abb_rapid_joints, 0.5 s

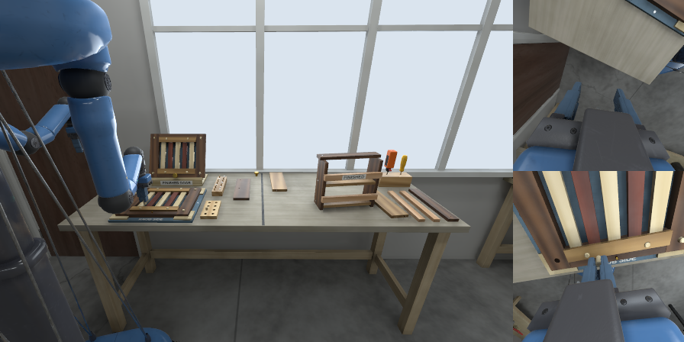R joints -1 -7 113 -1 -106 15, 389 -210 96, 0 -1 -100, -23 -97 1, 10. L joints -10 46 71 0 -113 -80, 671 113 291, 6 -1 -100, -100 -1 -6, 63. Torso joints 806. Base. Camera -696 -516 648, 90 -21 -38, -23 -97 0
T_ROB_R: MoveAbsJ [-1.4,-6.8,113.0,-0.5,-106.4,14.7], vmax, fine, tool0;
T_ROB_R: g_MoveTo 10.5;
T_ROB_L: MoveAbsJ [-9.8,46.0,70.7,0.1,-113.4,-79.9], vmax, fine, tool0;
T_ROB_L: g_MoveTo 62.6;
Set_torso [805.9];
Set_base [0.0,0.0,0.0];

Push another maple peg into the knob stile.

T_ROB_R: MoveAbsJ [-18.1,-1.9,105.4,-0.1,-103.5,31.6], vmax, fine, tool0;
T_ROB_R: g_MoveTo 0.5;
T_ROB_L: MoveAbsJ [-9.9,46.0,70.8,0.1,-113.4,-79.8], vmax, fine, tool0;
Set_base [0.1,-0.1,0.0];
